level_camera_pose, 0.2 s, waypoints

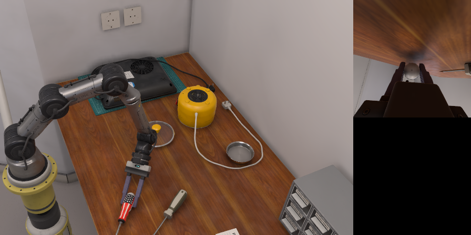R -125 1159 795, -23 60 -76, 96 1 -28, 32. Camera 1934, 2 69 73, 100 -3 0
R469790449477560424596501472032

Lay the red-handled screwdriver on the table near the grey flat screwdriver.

R469792449478561424596501472000
